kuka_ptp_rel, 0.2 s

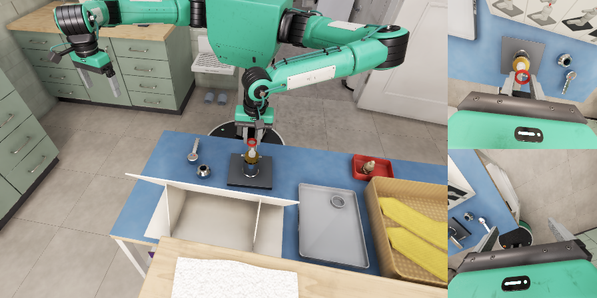R joints 102 33 -85 72 -84 105 -140, 699 -239 302, 0 0 -100, 0 -100 0, 110. L joints 111 45 -111 101 103 -82 71, 593 246 177, 0 1 -100, 31 -95 -1, 32. Torso joints 561. Camera 1162 432 759, -61 -31 -72, -44 90 -1

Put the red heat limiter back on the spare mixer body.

R: PTP_REL {A1 0.03, A2 0.00, A3 0.01, A4 0.05, A5 0.01, A6 0.02, A7 0.05}
L: PTP_REL {A1 -0.57, A2 0.49, A3 -0.22, A4 -0.01, A5 -0.41, A6 0.47, A7 -0.19}
L: GRIP(17.6)
